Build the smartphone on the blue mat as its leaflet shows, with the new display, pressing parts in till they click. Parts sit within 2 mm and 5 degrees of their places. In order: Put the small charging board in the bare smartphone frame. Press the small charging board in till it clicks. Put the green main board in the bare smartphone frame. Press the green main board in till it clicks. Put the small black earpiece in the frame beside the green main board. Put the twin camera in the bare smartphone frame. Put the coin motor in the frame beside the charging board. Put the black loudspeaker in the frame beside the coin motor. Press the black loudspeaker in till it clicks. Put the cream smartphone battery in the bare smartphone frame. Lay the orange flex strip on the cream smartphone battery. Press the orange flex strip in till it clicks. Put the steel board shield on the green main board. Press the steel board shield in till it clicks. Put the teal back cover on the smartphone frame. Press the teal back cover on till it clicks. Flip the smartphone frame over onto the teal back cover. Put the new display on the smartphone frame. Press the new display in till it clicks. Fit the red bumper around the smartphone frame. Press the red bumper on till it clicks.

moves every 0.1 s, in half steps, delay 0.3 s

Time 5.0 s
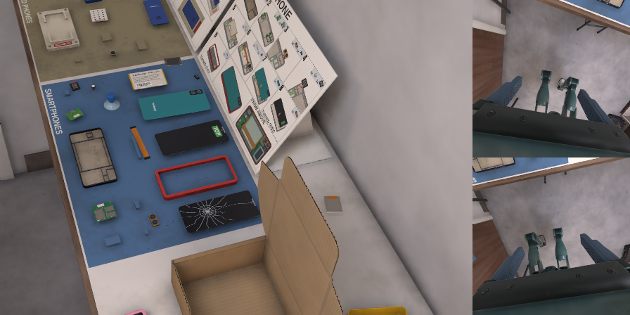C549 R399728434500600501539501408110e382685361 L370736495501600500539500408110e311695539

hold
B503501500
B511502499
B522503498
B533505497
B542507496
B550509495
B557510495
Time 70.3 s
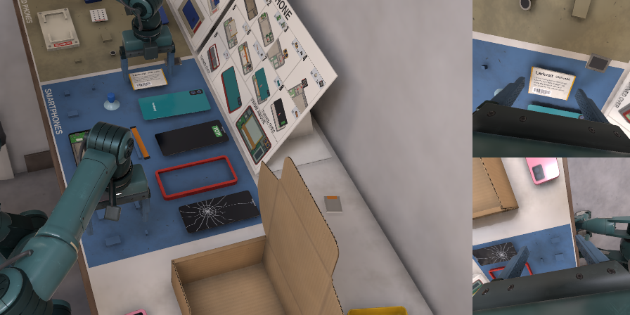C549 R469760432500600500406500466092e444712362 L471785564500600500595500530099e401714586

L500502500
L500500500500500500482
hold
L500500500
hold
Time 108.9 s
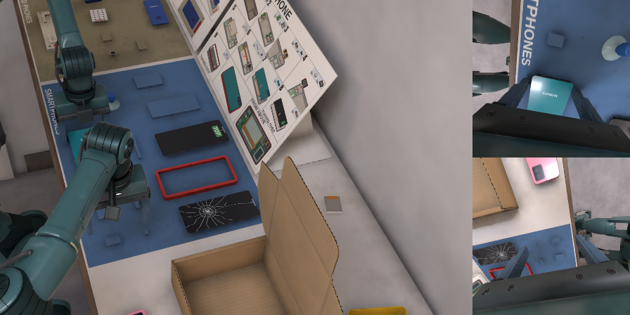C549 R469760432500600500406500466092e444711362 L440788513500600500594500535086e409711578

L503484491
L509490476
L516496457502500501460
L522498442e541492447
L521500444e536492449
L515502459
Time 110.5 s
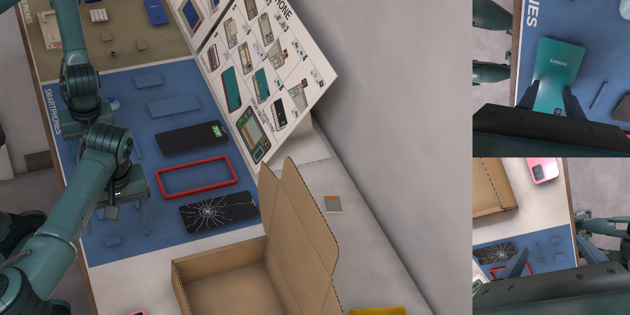C549 R469760432500600500406500466092e444712362 L445787499501600501594499535045e419709565

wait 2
L498512499
L497498501499500502540
L495494507497500501540
L495492513498500499540
L494494517500500500533
L494498517
hold
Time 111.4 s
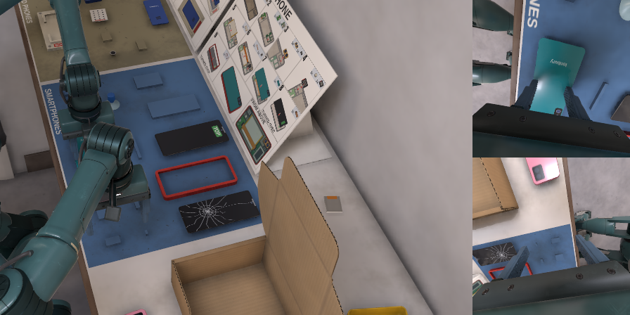C549 R469760432500600500406500466092e444712362 L445786500500600500594500535062e418709567

hold
L500506500
L500514500
L500516500
L500514500
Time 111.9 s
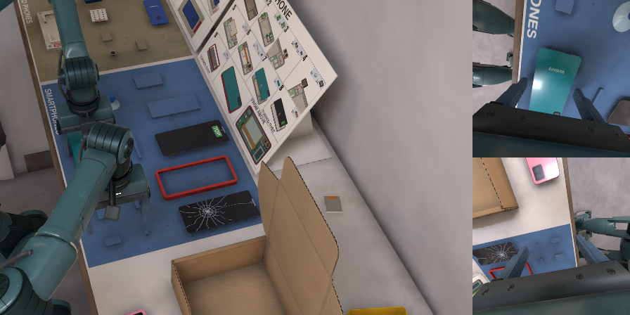C549 R469760432500600500406500466092e444712362 L444786503500600500594500535090e417709569

L500508500
L500504500
hold
L500500500500500500480
hold
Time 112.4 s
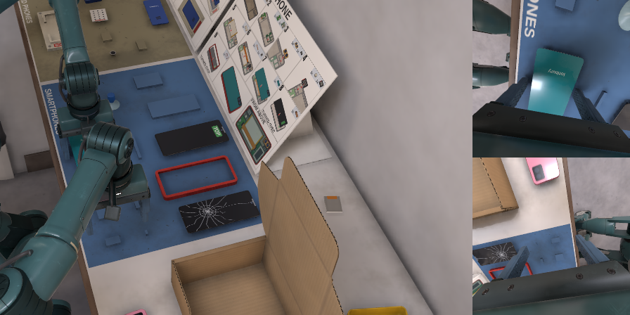C549 R469760432500600500406500466092e444712362 L444789503500600500594500535090e418711569

hold
hold
hold
hold
L500500500500500500494
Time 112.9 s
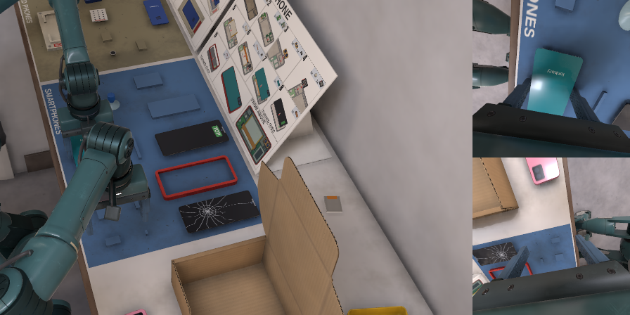C549 R469760432500600500406500466092e444712362 L444789503500600500594500535075e418711569

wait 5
L500496500
L502488501
L505478504
R499500502502500501500 L507468505496500499500
R497498509506500502500 L509456503487500495500e473488526
R495494519513500505500 L511448500474500490500e457496546
R491490537524500509500 L512446496453500483500e438522575
R487486557538500514500 L514444490436500478500e423552593
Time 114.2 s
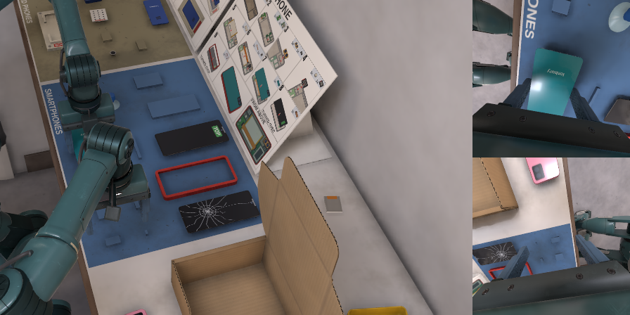C549 R469760433499600502406500466092e444712362 L445782503502600496594500534075e414709572

R483480575549500518500 L515442488426500475500e413570591
R479476586556500521500 L515438488424500474500
R479472590562500523500 L514434490422498473500
R479470592564500524500 L515432495421498473500
R479468590564500524500e506524496 L514434497423500471500
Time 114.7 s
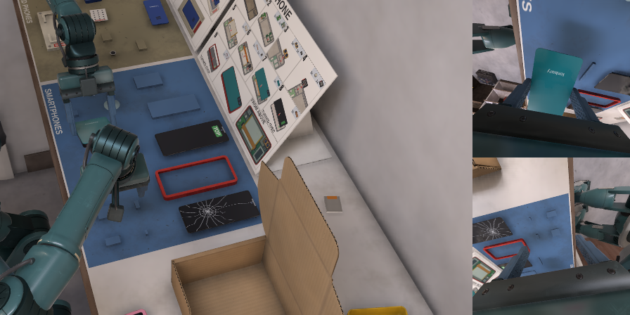C549 R465755450486592538406499466092e444716360 L449766501520579442594501534075e394722593

R477466590564500524500 L513438499427500473500
R478464588564500524500 L508450501437498479500
R481464585562500523500 L508462503451498484500
R482466577558500522500 L504472501466500487500
R486468567553500519500 L502484501477500492500
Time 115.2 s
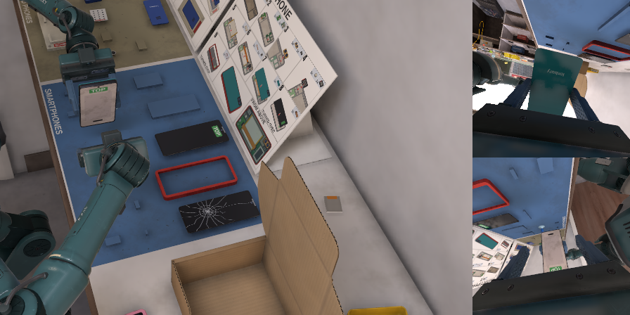C549 R459746474470551581406499466092e447723360 L452750501533519408594501534075e378748601

R489474553543500516500 L501492498
R491480541534500513500
R493486525524502509500
R496492516515502506500
hold
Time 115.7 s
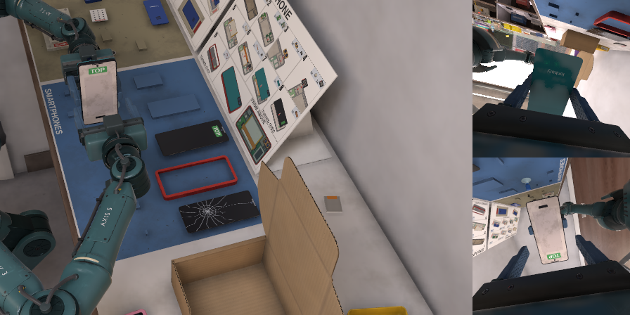C549 R456739490466510593406499466092e455731365 L453746501534500406594501534075e377758599

R499498502
hold
hold
hold
hold
hold
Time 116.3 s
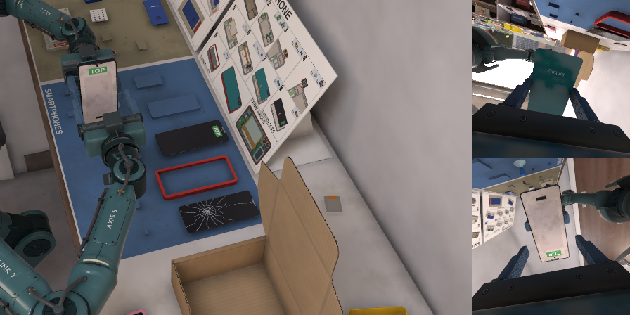C549 R456738493466500594406499466092e457736368 L453746501534500406594501534075e377758599

hold
R496502511
R494502523499500502500e516494521
R490504533e521488529
R489504536497500501500e523496530
R491502531497502503500e518496526
R494502521e512496519
R496502511e507500511
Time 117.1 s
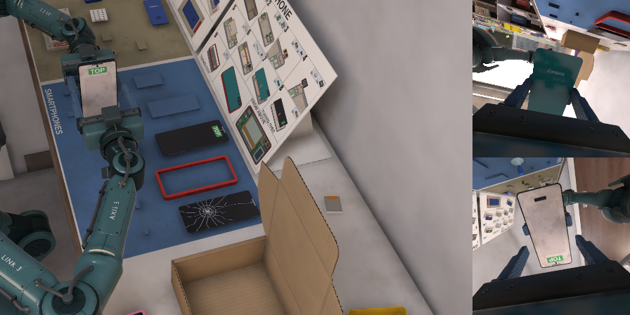C549 R454739498466501594406498466092e460735371 L453746501534500406594501534075e377758599

Re502502501
hold
R500500500500500500478
hold
hold
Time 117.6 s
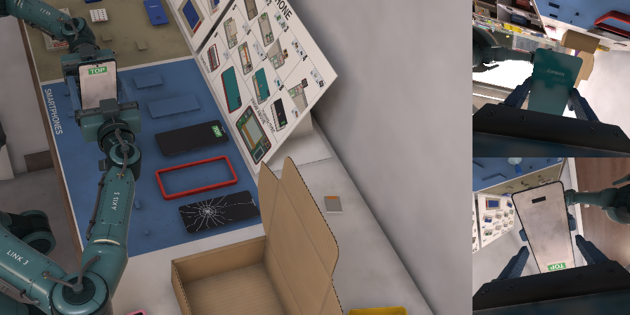C549 R453739502467501594406496467092e463735376 L453746501534500406594501534075e377758599

hold
hold
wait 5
L500500500500500500515
hold
hold
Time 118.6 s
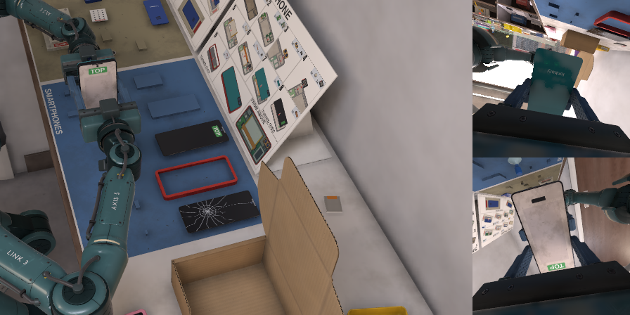C549 R453739502467501594406496467075e463735376 L453746501534500406594501534075e377758599

hold
L497500508
L493500519
L485500539
L478498560e443490511
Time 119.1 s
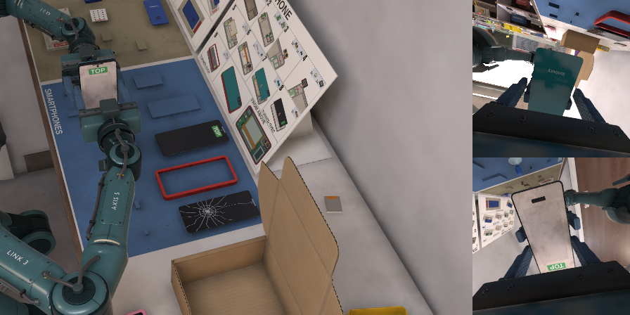C549 R453739502467501594406496467075e463735376 L453746501534500406594501534090e377758599

R498502499496500499500 L473500579e427482511
R497510501489500496500 L467500594e417476510
R494522504476498491500 L471502579501504498496e440476506
R492534505461498485500 L485504541506506496500e476490502
R492548504448498479500 L494508515516512491500e508498501
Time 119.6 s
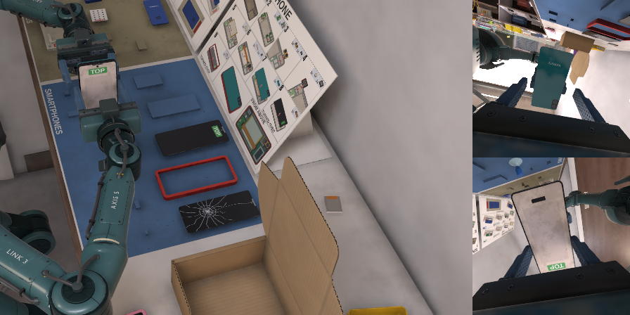C549 R453739502467504594406496467075e463734376 L447746516534501406594501534090e364756602

R491562501437498474500e476362559 L494516511526522486500e529498498
R492568499431500472500e464354585 L493522519539530482500
R492568497431500472500e449354609 L490528526548536479500
R493566495431500472500 L489532530554542475500
R493564495431500472500 L489534534557544474500
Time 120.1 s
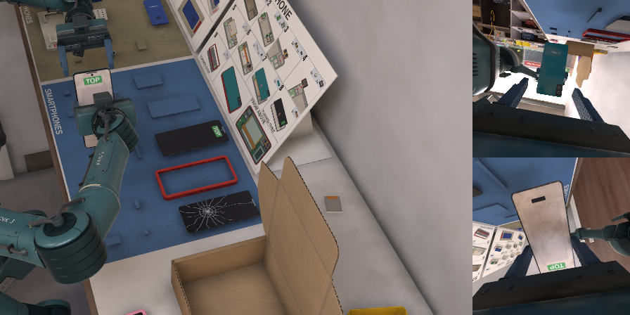C549 R450754503471555578406498466075e459699389 L443749527520517403597486518086e362752603

R492562493433500473500e434430642 L491534537559544473500
R490560492435498474500e454468630 L490534539559544473500
R491556495444498479500e472494615 L492534540561546474500
R490552498455500483500e476506604 L495532543559546473500
R489548500469500486500 L497530544558544475500
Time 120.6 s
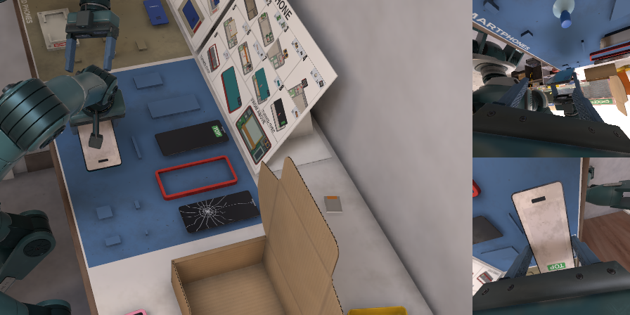C549 R448771502490596528406500466075e443676426 L440758536493563423588467466086e377749601

R490542503480498490500 L497528544558544475500
R490536503489500496500 L500524540554540475500e514470497
R492528504e504514523 L499522536546536479500e500462500
R494520504e512514509 L499516532539530482500e493462502
R497512503e513510500 L502512524531524486500e495474502
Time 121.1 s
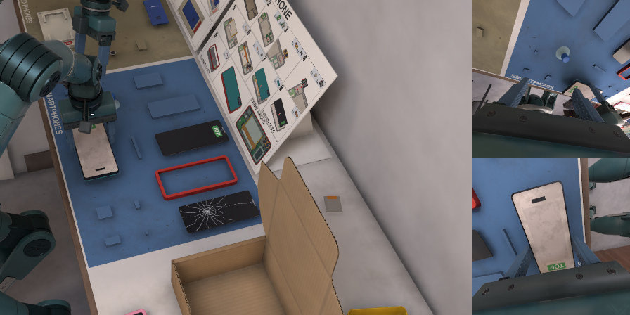C549 R445784502500600500406500466075e437678447 L440766548490595471557482420086e385742599

R497508501e510508502 L502508518523518489500
R498512499 L500506511515510493500
R500512500 L500502506508504496500
R500512500
R500508500
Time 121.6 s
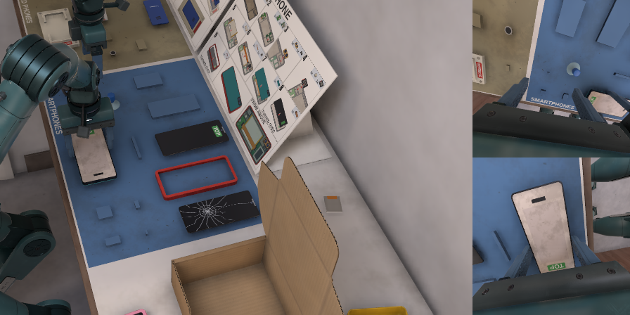C549 R444788503500600500406500466075e440681449 L440769554499600499538499408086e384736600

hold
hold
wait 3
R500500500500500500513
hold
hold
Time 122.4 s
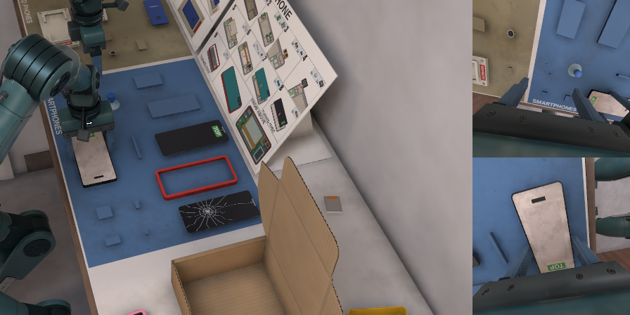C549 R444790503500600500406500466075e440681450 L440769555500600500538500407086e384736600

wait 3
R500502500
R500506500
R500508500e513508500
Re511508500
hold
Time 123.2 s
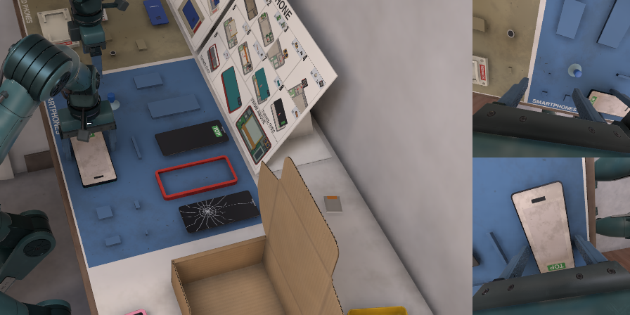C549 R444790503500600500406500466088e440681450 L440769554500600500538500407086e384736600

hold
hold
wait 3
R500500500 L499480502500498500500e498482499
R500490500 L493460506500490500506e491468501
R500476500498502499500 L474456524500466500500e465470508
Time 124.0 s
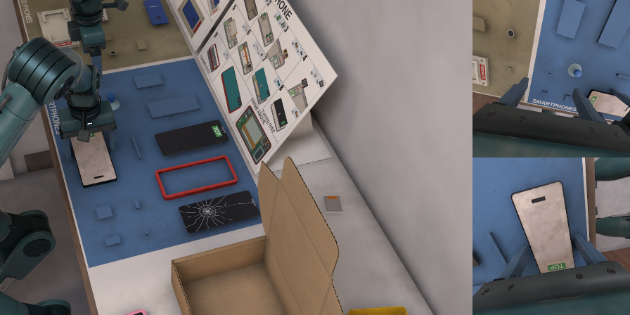C549 R444790503500600500406500466088e442682449 L440769554500600500538500407086e384736600

R504466501500508500497 L456468539500444500500
R523452506500526500500 L456484537500440500500
R549440512500546500500 L469494527500448500500
R584454521500566500500e516508491 L484500513500470500500
R611476528500580500500e549538499
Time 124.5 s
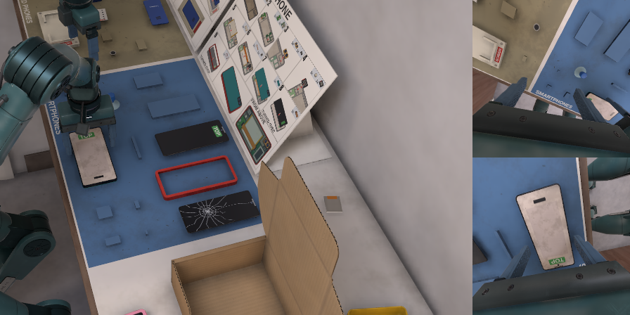C549 R445785503500600500404500470085e441680447 L433761560500600500563500422092e377731601

R625494531500584500500e569560504
R625500531501584498500e569572509
R623500531501586498500e563580513 L500500500
R621500530501584498500e556588521
R605502526499578497500e542584526
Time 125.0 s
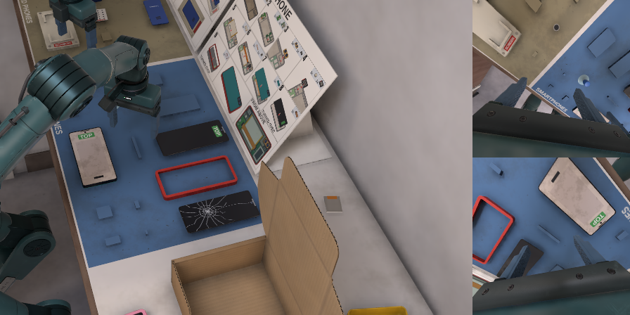C549 R475776510499600500411499545085e453690445 L430760563501600500576499435092e372731602

R582506520499568497500e527574529
R550514514501548498500e512550524
R525518507501528498500e505528515
R509512503501512498500
R501504503
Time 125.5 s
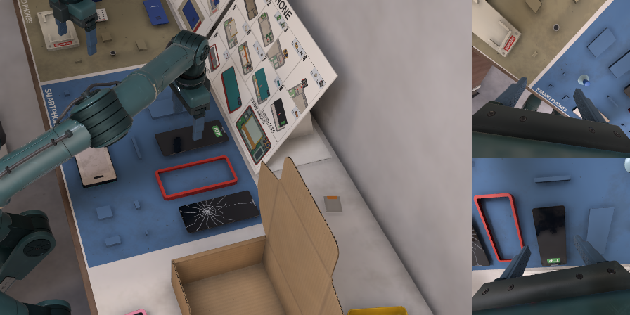C549 R500778515499600500458500591085e463711451 L430760563500600500576500435092e372731602

hold
hold
hold
hold
hold
R500506500
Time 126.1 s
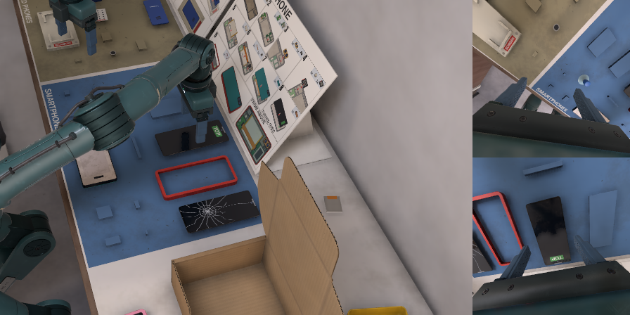C549 R501779516500600500463500593085e463712452 L430760563500600500576500435092e372731602

R500516500
R500530500e510520497
R501538503e511528498
R502540501
R502534501
R500524500
R500514500
